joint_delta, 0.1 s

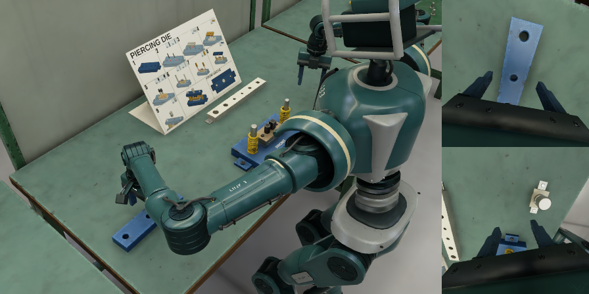R joints 78 79 -80 125 -89 87 -69, 346 -315 935, -3 8 -100, -91 -41 -1, 62. L joints 76 78 -88 103 -96 79 118, 406 420 872, 0 0 -100, 100 4 0, 92. Torso joints 385. Base. Camera -256 884 1834, 47 -56 -68, -76 -65 0

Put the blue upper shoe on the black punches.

R485594499565473495397500 B500500500
